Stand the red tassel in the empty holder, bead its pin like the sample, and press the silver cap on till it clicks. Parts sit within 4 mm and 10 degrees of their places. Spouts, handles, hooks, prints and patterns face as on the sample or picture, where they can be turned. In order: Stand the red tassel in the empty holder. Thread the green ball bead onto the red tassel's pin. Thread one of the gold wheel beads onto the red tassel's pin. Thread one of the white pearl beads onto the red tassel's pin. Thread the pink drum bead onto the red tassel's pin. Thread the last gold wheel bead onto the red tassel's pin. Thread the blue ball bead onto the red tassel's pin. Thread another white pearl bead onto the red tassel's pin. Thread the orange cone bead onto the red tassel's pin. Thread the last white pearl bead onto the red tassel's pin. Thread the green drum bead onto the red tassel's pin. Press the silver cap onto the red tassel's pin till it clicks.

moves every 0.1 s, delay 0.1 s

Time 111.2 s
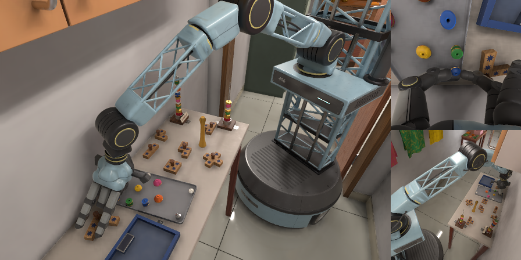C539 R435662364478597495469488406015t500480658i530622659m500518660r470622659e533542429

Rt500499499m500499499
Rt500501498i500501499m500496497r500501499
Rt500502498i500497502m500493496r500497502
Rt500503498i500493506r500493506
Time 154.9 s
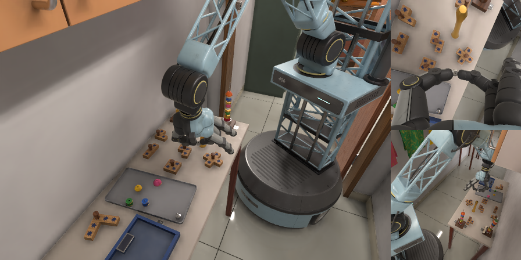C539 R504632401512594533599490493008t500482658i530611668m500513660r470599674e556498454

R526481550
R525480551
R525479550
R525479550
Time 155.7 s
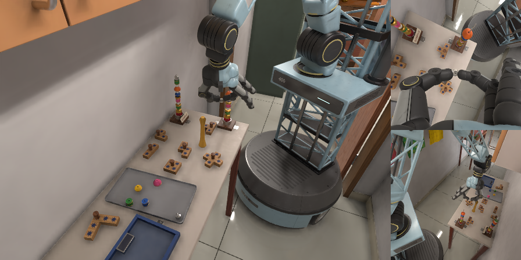C539 R525616441512594533599490493008t500482658i530611668m500513660r470599674e585475479

R518483537
R513487527
R509490520
R506495512
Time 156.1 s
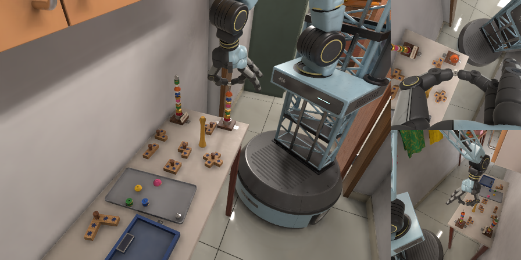C539 R532609455512594533599490493008t500482658i530611668m500513660r470599674e597471485

R503497507
R501499503500500500500
R501499502
hold
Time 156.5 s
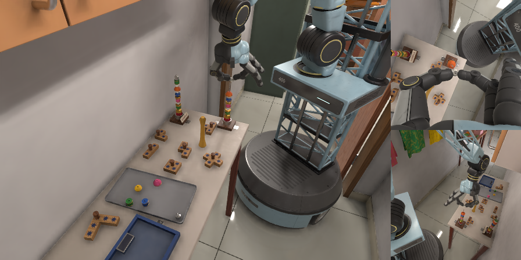C539 R533608458512594533599490493008t500482658i530611668m500513660r470599674e599470486

R500500500
hold
hold
R498501503
R497502506
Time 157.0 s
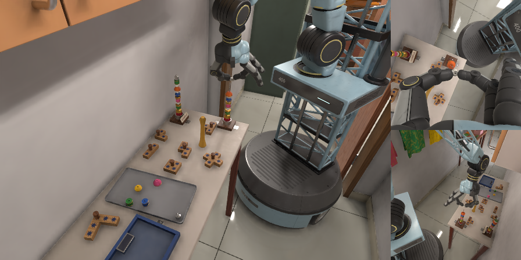C539 R533608458512594533599490493008t500482658i530611668m500513660r470599674e599470486

R497504508
R498504506
R499505503
R499504500
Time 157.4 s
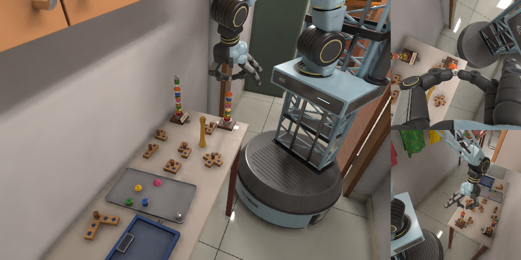C539 R532610460512594533599490493008t500482658i530611668m500513660r470599674e598471486

R500505499
R500504499
R500505500
R500505500
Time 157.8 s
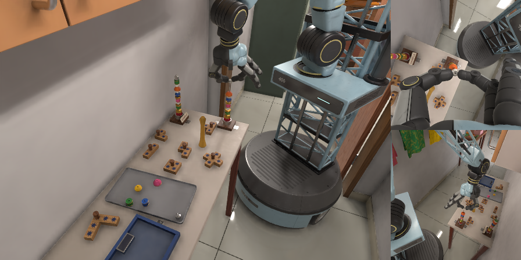C539 R532612460512593533599490493008t500482658i530611668m500513660r470599674e597471486

hold
hold
hold
hold
R500509500
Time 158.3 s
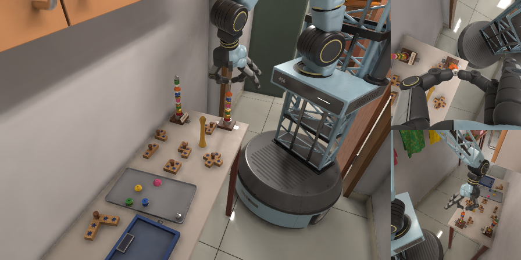C539 R532613460512594533599490493008t500482658i530611668m500513660r470599674e596471486

R501517500
R500520500
R500516500m500497499
R500509500t500501500m500499500
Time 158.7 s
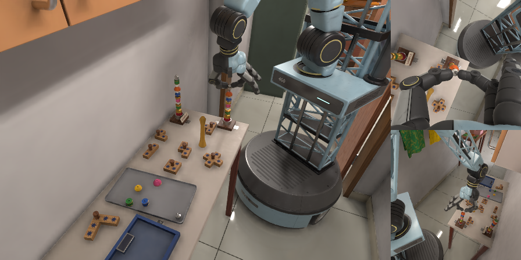C539 R532620460512593533599490493008t500482658i530611668m500514660r470599674e591473484

R500504500t500499500m500501500
hold
Rt500498500m500501500
Rt500496500i500506495m500505500r500511494
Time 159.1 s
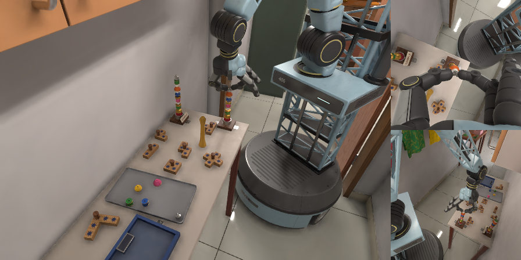C539 R532621460512593533599490493010t500481658i530611668m500514660r470599674e590473484

Rt500497500i500508494m500505500r500515491
Ri500509493r500515490
Ri500508493m500502500r500512492
Ri500506495r500509494
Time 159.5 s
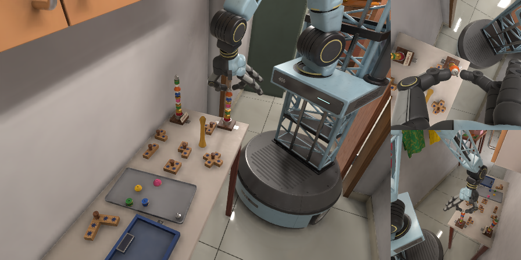C539 R532621460512594533599490493017t500478658i530620661m500519660r470616663e590473484

Rr500507495
Ri500505496r500505496
hold
hold
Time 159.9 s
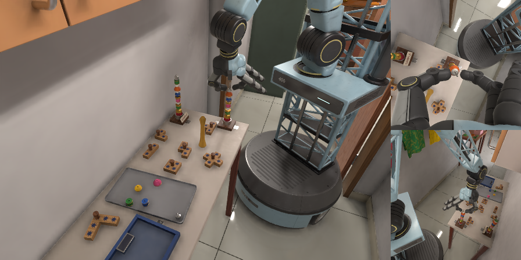C539 R532621460512594533599490493018t500478658i530624658m500519660r470625657e590473484

R499498491t500497500m500503500
R496496479
R485497465500501500500t500498500
R475499457500503500500
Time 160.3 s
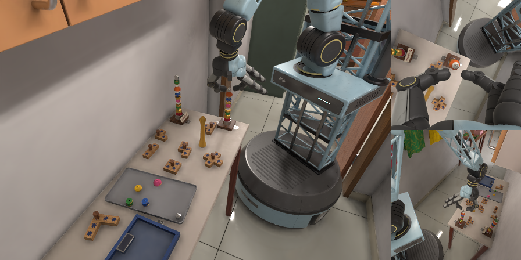C539 R530619453512594533599490492023t500476658i530625657m500522660r470625657e587474481

R470502451500505500500
R472505448500505500500
R476508446500505500500
R478511446500506500500
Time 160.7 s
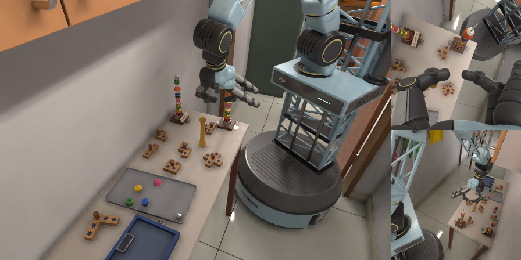C539 R520620435514593533599490486023t500476658i530625657m500522660r470625657e576480475

R479512446499506500500
R479513446499506501500
R479514446499506501500
R478515446500506501500
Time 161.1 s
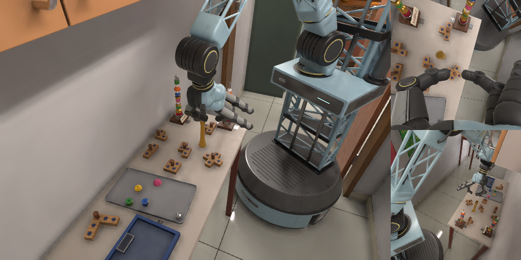C539 R511626410518593531597489477023t500476658i530625657m500522660r470625657e559493460

R476517448499507500500
R474518449499507500500
R472518451499507501500
R469518452500507501500
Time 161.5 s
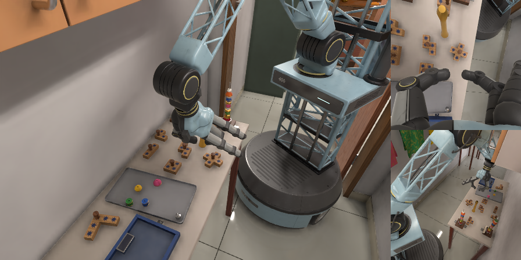C539 R501633389521593529594489467023t500476658i530625657m500522660r470625657e548508446

R466519455499508501500
R462520458499509501500
R458520462498509501500
R455520466497509502500
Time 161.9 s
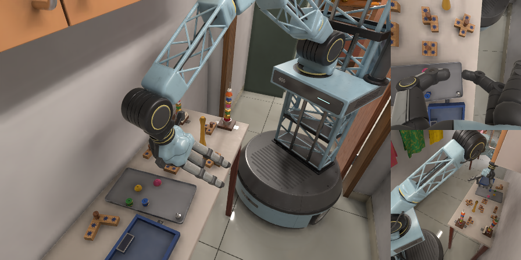C539 R486640372524593526589489456023t500476658i530625657m500522660r470625657e538529434

R451520473494510503500
R449519479490511505500
R446519486487511507500
R445518491486511508500
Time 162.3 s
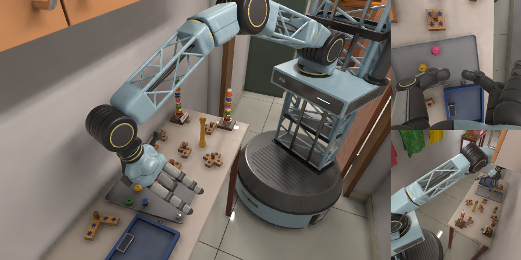C539 R469647362524596515583488446023t500476658i530625657m500522660r470625657e532544430

R449517497486511509500
R456516501487511508500
R470513503491509506500
R482510503495506504500
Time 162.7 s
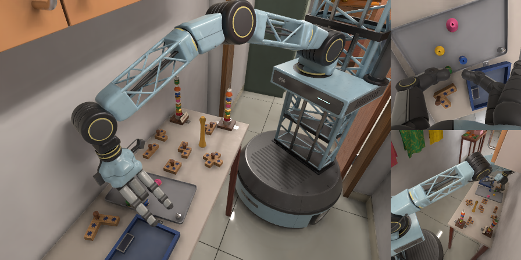C539 R449655361515599495575486435023t500476658i530625657m500522660r470625657e523553436

R493506501498503503500
R497501502
hold
hold
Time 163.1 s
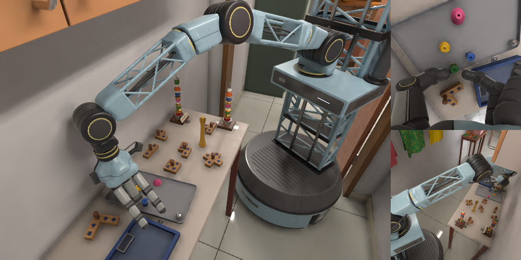C539 R447657361512599493573486433023t500476658i530625657m500522660r470625657e523553437

hold
hold
R500505500
R500511500
R500515499
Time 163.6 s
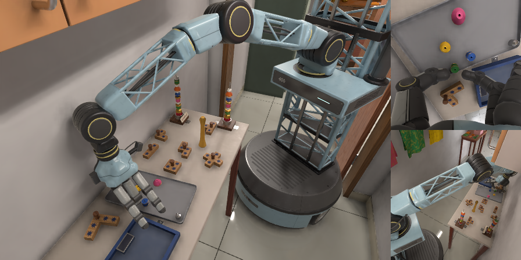C539 R447658361512599493573486433023t500476658i530625657m500522660r470625657e523554437

R500513499
R500508500
hold
hold
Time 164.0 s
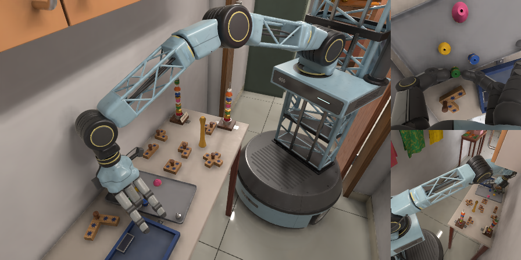C539 R447662361512599493573486433023t500476658i530625657m500522660r470625657e522556437

Rt500503500m500498500
R500500500t500506500m500495500
Rm500495500
Rt500504500m500495500
